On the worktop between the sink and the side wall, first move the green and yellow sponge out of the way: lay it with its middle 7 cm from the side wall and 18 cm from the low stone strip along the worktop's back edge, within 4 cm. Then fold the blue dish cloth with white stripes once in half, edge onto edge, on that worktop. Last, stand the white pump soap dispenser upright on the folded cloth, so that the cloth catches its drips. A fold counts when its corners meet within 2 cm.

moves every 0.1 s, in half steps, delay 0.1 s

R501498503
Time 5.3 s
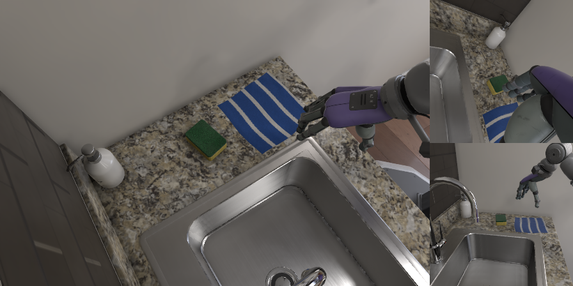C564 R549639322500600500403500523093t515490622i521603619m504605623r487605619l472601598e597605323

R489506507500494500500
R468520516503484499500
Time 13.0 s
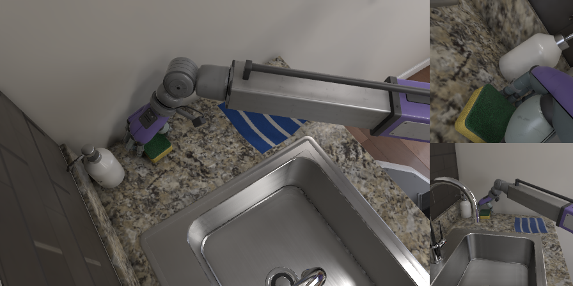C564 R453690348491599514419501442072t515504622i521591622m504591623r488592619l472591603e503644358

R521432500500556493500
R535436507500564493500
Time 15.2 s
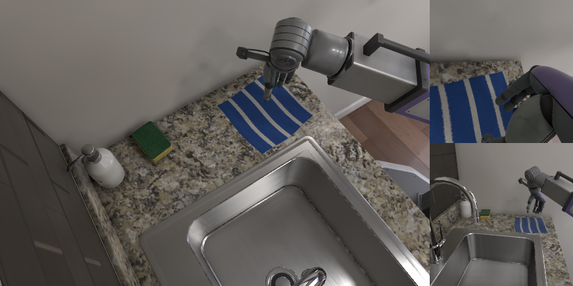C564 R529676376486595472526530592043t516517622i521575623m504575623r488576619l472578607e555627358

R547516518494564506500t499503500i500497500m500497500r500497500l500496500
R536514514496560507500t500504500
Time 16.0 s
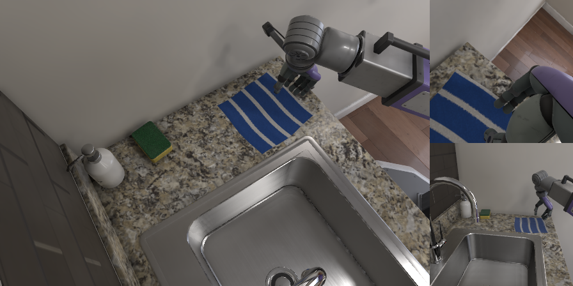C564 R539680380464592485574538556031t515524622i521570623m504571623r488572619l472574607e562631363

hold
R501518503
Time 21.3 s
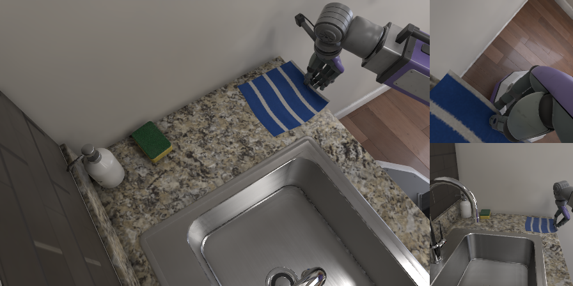C564 R559695395461589476576546546000t516545622i521564623m504551624r487550620l472554607e582642381

hold
Rt501516492m501492496l500499500
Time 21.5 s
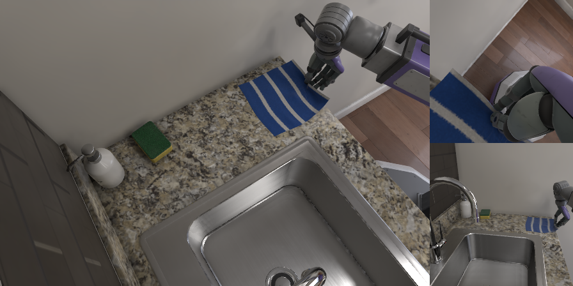C564 R559695395461589476576546546000t517547621i521560622m504551624r487551620l472554607e582642381

Ri499493498
hold
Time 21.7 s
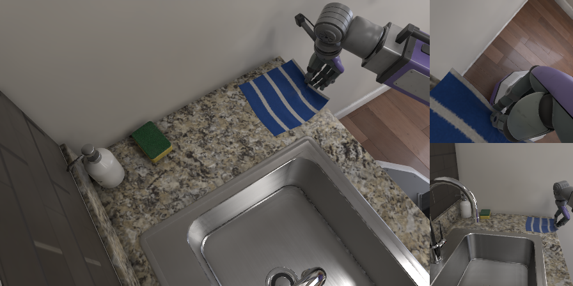C564 R559695395461589476576546546000t517548621i521560622m504551624r487551620l472553607e582642381

hold
hold
hold
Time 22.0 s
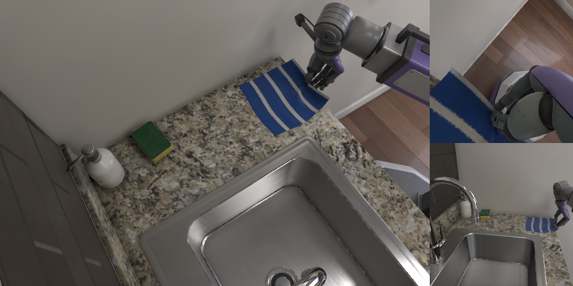C564 R559695395461589476576546546000t517548621i521561622m503551624r487551620l472553607e582642381

R492486493
R484472488499502502500
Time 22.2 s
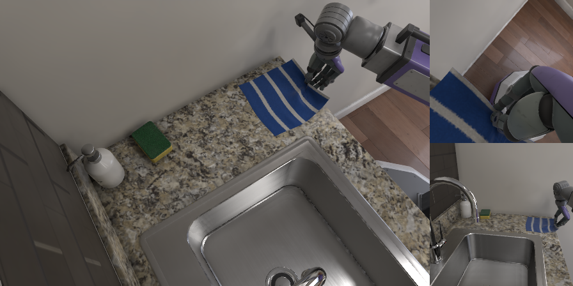C564 R559694395461589476576546546000t517548621i521561622m503551624r487551620l472553607e582642381

R480464486499504502500
R482466487499504502500
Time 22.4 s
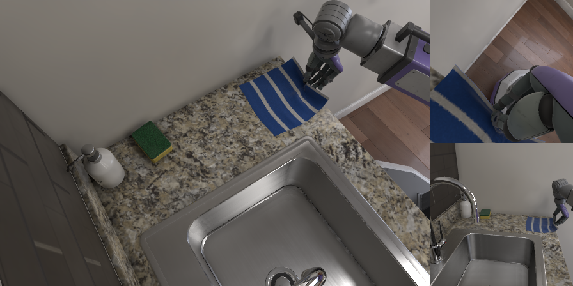C564 R557691394460589477576546546000t517548621i521561622m503551624r487551620l472553607e580640380

R489478491
R497492498
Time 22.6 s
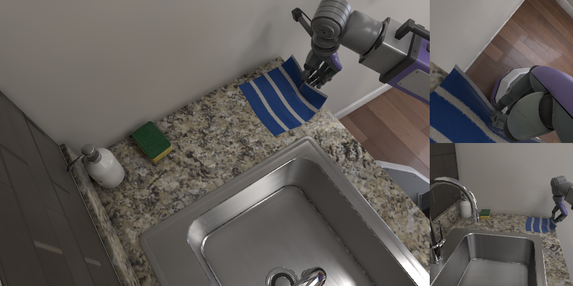C564 R555688392460589477577546544000t517548621i521561622m503551624r487551620l472553607e578637379

hold
hold
R502498501500502500500
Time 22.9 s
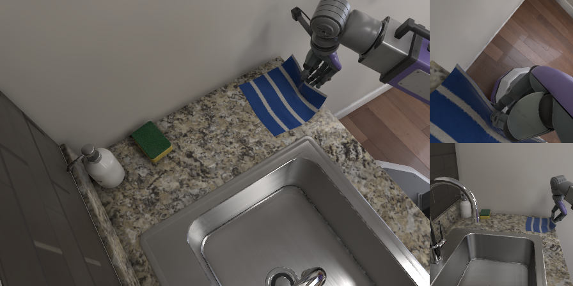C564 R555687392460589477577546544000t517548621i521561622m503551624r487551620l472553607e578636379

hold
R498496499
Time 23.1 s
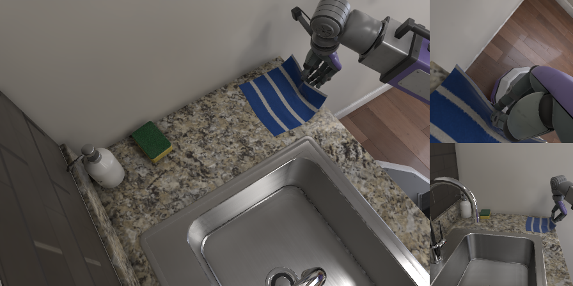C564 R555687392460589477577546544000t517548621i521561622m503551624r487551620l472553607e578636379

R490484494
R479470485499502502500
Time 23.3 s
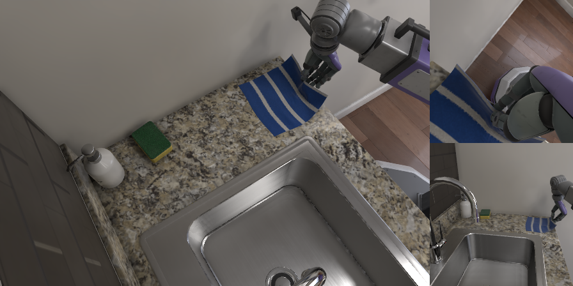C564 R555687392460589477577546544000t517548621i521561622m503551624r487551620l472553607e578636379

R465464480498502503500
R457472475497502505500
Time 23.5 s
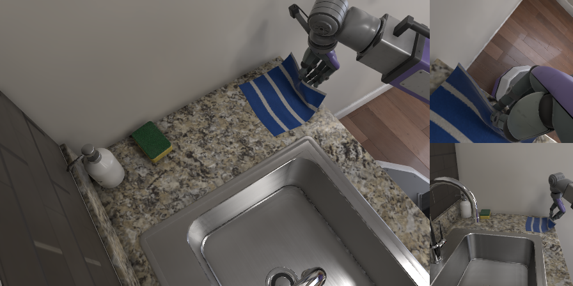C564 R552683390459588477577547543000t517548621i521561622m503551624r487551620l472553607e576634378

R451492474500500500500
R451516474503500495500
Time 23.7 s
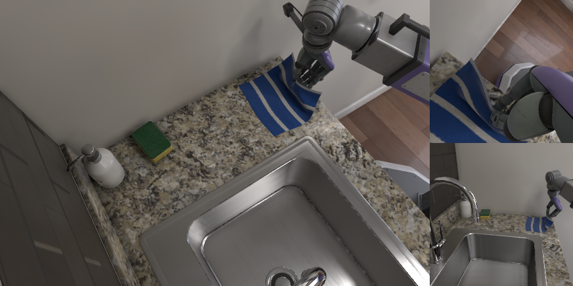C564 R547681388457587477577548542000t517548621i521561622m503551624r487551620l472553607e572631376

R451530474503500490500
R457534475503500490500
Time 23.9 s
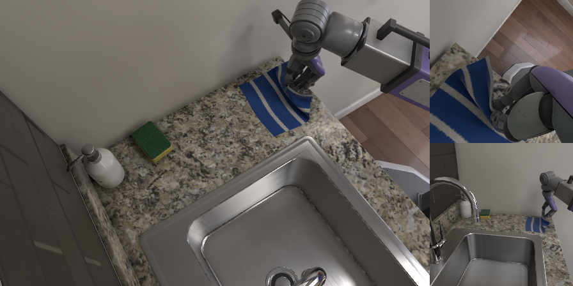C564 R541684385460589478578545543000t517548621i521561622m503551624r487551620l472553607e566632373

R465530480505500491500
R474524485504500493500
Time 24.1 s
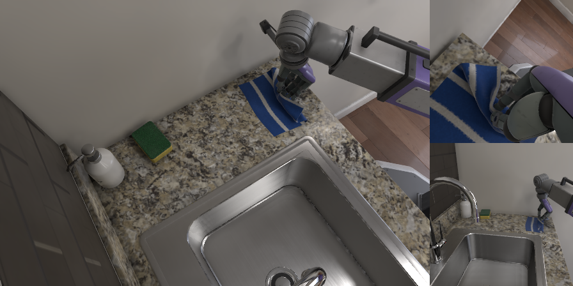C564 R537687382464591480580542544000t517548621i521561622m503551624r487551620l472553607e560635371

R485512494
R497502498
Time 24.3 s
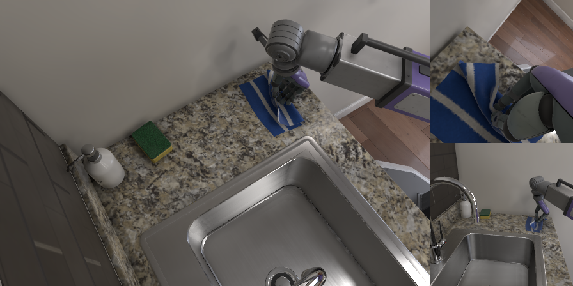C564 R534690381466592481581539544000t517548621i521561622m503551624r487551620l472553607e555637369

hold
R502498501
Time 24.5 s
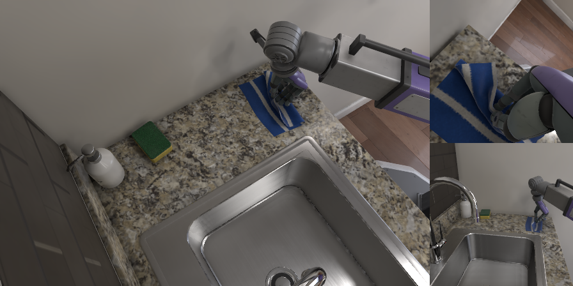C564 R534690381466592481581539544000t517548621i521561622m503551624r487551620l472553607e554638368

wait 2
R491504495502490497500
R482510487504482493500
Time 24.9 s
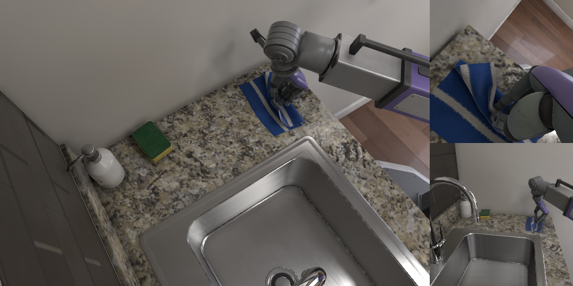C564 R534690381466592481581539544000t517548621i521561622m503551624r487551620l472553607e554638368

R479510485507480492500
R482508487506484494500
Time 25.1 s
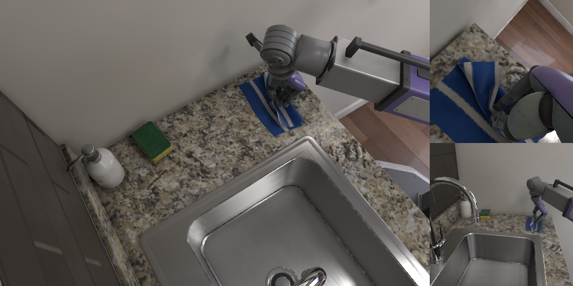C564 R532691379469593480579537550000t517548621i521561622m503551624r487551620l472553607e552639367

R488504493502490497500t500509495i500493498m501496497r500501500l500502500
Rt499500499i500494499m501501499r500503500l500503501
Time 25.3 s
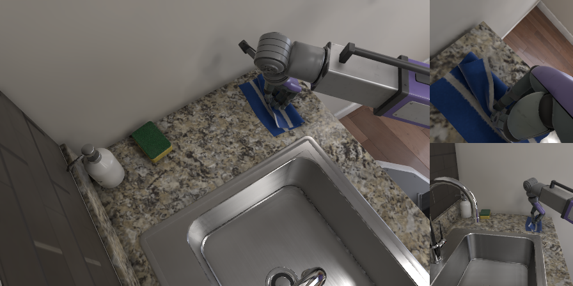C564 R530692378473594481576533555000t517548621i521561622m503551624r487551620l472553607e549640364

R500498500500500500500t498489501i500498500m501508500r500510501l500506501
R500498500t498491501i500495499m500505499r500505500
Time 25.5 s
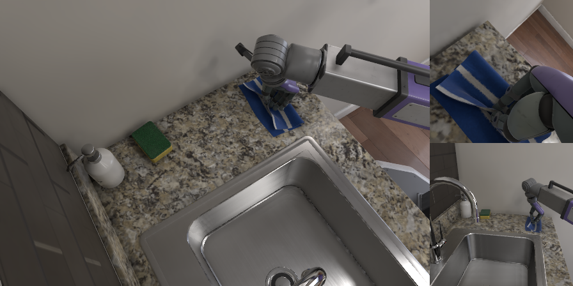C564 R529692378474594480575533557000t517548621i521561622m504551623r487552620l472554607e548640364

R497496498t498488501i500499500m500509500r500506499l500505500
R495496497t499496501i500499500m500502500r500500499l500502500
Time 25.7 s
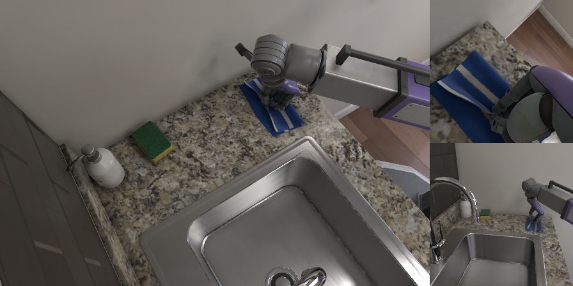C564 R529692378474595480576533557001t516541621i521558622m504556623r487558620l472558608e548640364

R491496495t500495500i500504501m500504500r500504500l501503500
R488494493499500502500t500499500i500502501m500501500r500501500l500503500
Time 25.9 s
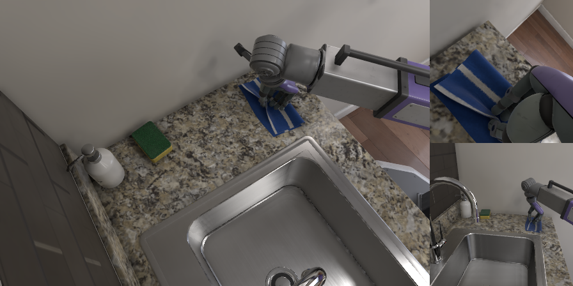C564 R529692377474595480576533557007t515536622i521558622m504559623r487559619l472560608e547640363

R484492491498500503500t500496500i500505501m500504500r500505500l500506500
R484488491498500503500t500499500i500501500m500501500r500501500l500502500
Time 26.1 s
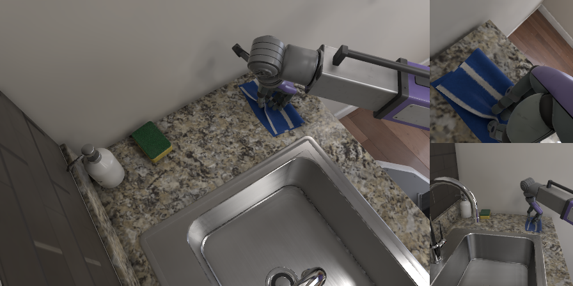C564 R527692376474594480576533557010t515535622i521560622m504560623r487560620l473561608e546640363

R490478494497500505500t500496500i500504501m500504500r500504500l500504500
R495468497494500506500t500499500i500501500m500501500r500501500l500501500
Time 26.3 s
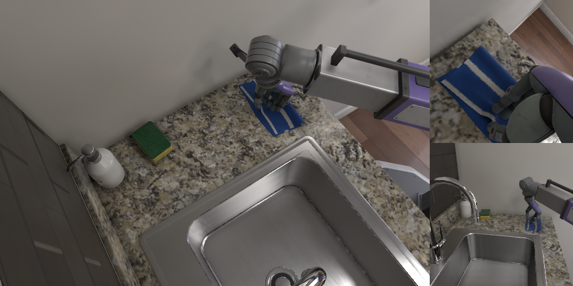C564 R525691375473594479575534556013t515533622i521562623m504562623r487562619l472564608e545639362

R497462501493500508500t500496500i500505500m500504500r500504500l500504500
R497460501492500509500t500499500i500501500m500501500r500501500l500501500
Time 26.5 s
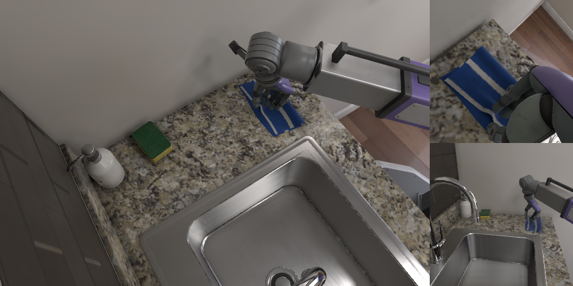C564 R524688375471593478574537556016t515532622i521563623m504564623r487564619l472566608e545636362

R498458499494500510500t500496500i500504500m500504500r500504500l500504500
R499458497494500510500t500493500i500506500m500506500r500507500l500506500
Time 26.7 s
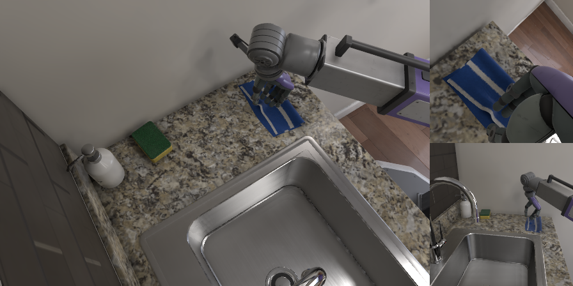C564 R524684375468591476573540555019t515531622i521565623m504565623r487565619l472567608e546632364

R500474500t500490500i500510500m500510500r500510500l500510499
Rt500490500i500510500m500510500r500510500l500509499
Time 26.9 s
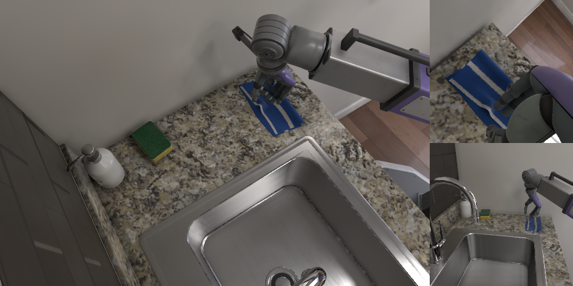C564 R523679374464590474572544554024t515528622i521567623m504567623r487568620l472570608e547628364

R502498501
Rl500503500
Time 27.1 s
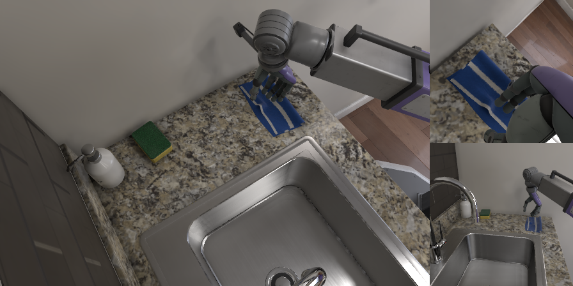C564 R523678374464589473571545554037t515522622i521574623m504574623r487575620l472576607e547627365

R498498499500498500500t500499500i500499500m500499500r500499500l501500500
R478498490506490501500t500497500i500502500m500502500r500502500l500503500
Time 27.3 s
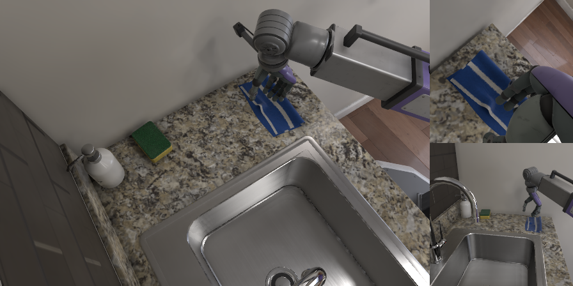C564 R523678374464589473571545553043t515519622i521577623m504577623r487578620l472579607e547627364

R455496478512482503500t500499500i500501500m500501500r500501500l500501500
R437494468519478504500t500496500i500505500m500505500r500505500l500504499
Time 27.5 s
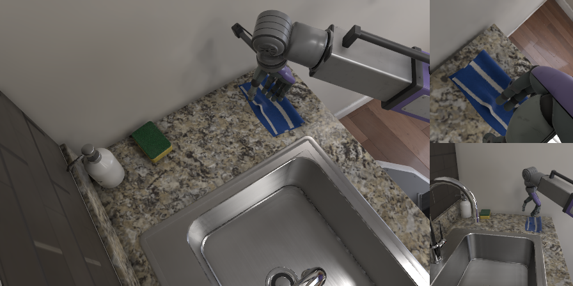C564 R521678373464590474570544556043t515518622i521576623m504577623r487577620l473579607e546627363

R431492467522474506500t500499500i500501500m500501500r500501500l500501500
R428492465522472506500t500496500i500504500m500504500r500504500l500504499
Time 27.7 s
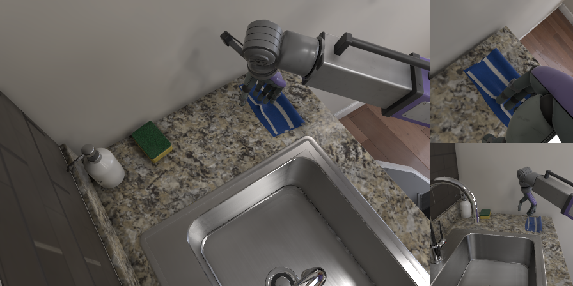C564 R515677370465591476565541564046t515517622i521578623m504579623r487579620l472581607e541627358

R431492464521472508500t501498500i500502500m500501500r500501500l500501500
R429492463521470512500t501495500i500505500m500505500r500505500l500504499
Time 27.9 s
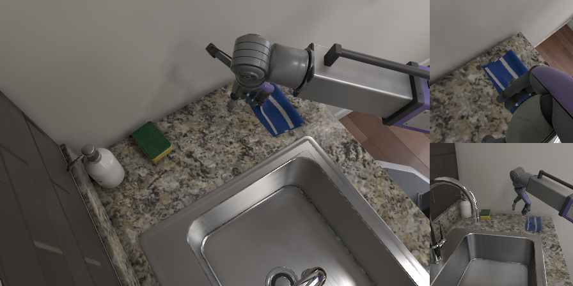C564 R507677367466592480557537574049t514516622i521580623m504580623r487580620l472582606e536627351

R431492464520470514500t500498500i500501500m500501500r500501500l500501500
R431494467520470514500t500496500i500504500m500504500r500504500l500504499
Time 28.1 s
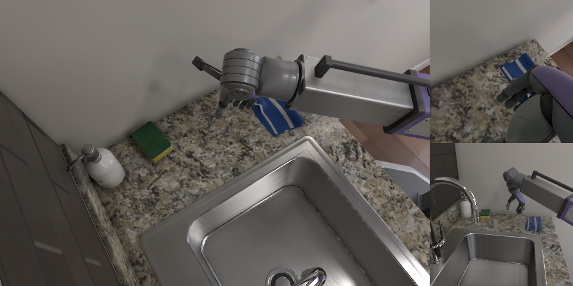C564 R499676363465592484547532582053t515514622i521582623m504582623r487582620l472583606e531628345

R431494467519470515500t500499500i500501500m500501500r500501500l500501500
R432494465518470517500t500495500i500505500m500504500r500505500l500504499
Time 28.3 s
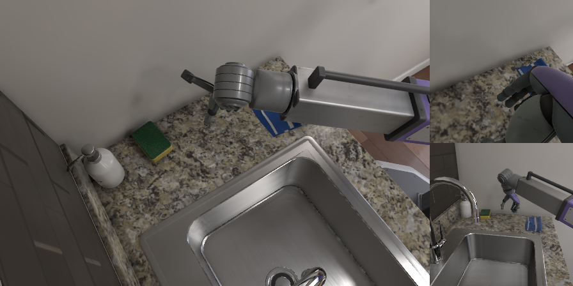C564 R492676359463592486536528589056t515512622i521583623m504583623r487584620l472585606e528629339

R434492466515468518500t500499500i500501500m500501500r500501500l500501500
R433494468514468520500t500496500i500504500m500504500r500504500l500504499
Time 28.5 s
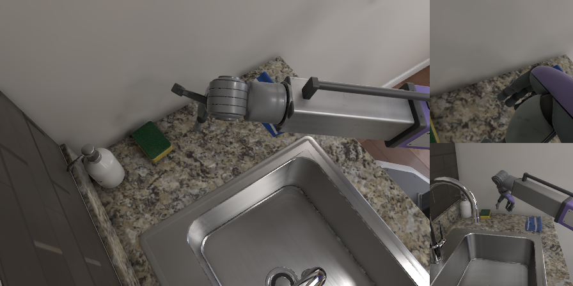C564 R484675355459590488525524594060t515510622i521585623m504585623r487585620l472586605e526630335

R432494470514468520500t500499500i500501500m500502500r500501500l500501500
R433494468513468521500t500495500i500504500m500505500r500505500l500504499
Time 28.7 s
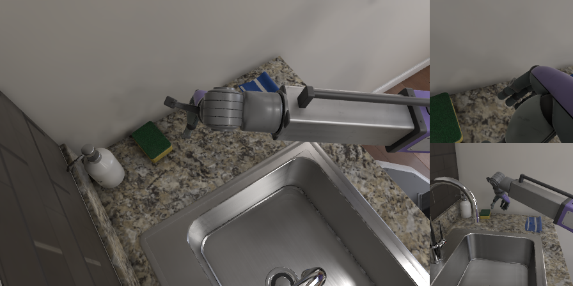C564 R477675352455588487512520597063t515509622i521587623m504586623r487587620l472588605e524631331

R433494468512466523500t500498500i500501500m500501500r501501500l500501500
R432494470509466524500t500495500i500504499m500504500r501504500l500504499
